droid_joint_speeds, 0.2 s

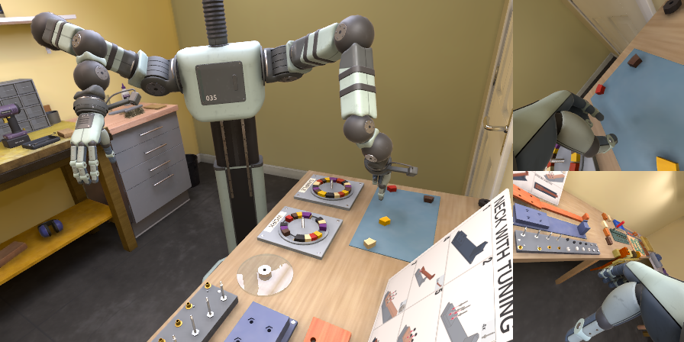R joints 140 46 49 115 57 5 -25, 518 -232 272, 0 0 -100, 100 0 0, 81, tips 13 -10 103, 18 89 104, 3 90 105, -11 90 102. L joints 114 29 8 92 57 -34 104, 358 441 52, 0 -1 -100, 88 -48 1, 15, tips 13 -20 104, 13 -59 105, 5 -36 62, -9 -34 55. Torso joints 823. Base. Camera 1124 117 526, -90 -3 -43, 1 100 -9

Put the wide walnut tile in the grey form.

[0.00, 0.00, 0.00, 0.00, 0.00, 0.00, 0.00, 0.00, 0.000, 0.000, 0.000, 0.000, 0.000, 0.000, 0.000, 0.000, 0.000, 0.000, 0.000, 0.000, -0.04, 0.23, -0.42, -0.35, -0.18, 0.08, -0.60, 0.81, 0.000, 0.000, 0.000, 0.000, 0.000, 0.000, 0.000, 0.000, 0.000, 0.000, 0.000, 0.000, 0.000, 0.000, 0.000, 0.00]
